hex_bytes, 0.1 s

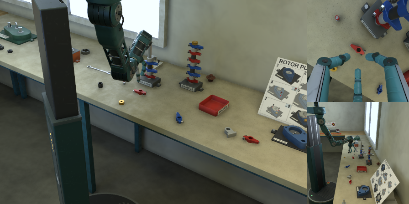R -66 923 1725, 13 98 11, 94 -9 -32, 46, tips 0 -31 153, 27 16 152, -27 16 153. Base. Camera 1037, 1 53 85, 100 -2 0

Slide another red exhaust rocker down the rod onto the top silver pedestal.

82880E89E868799707B06800800800800800800800800800800800800
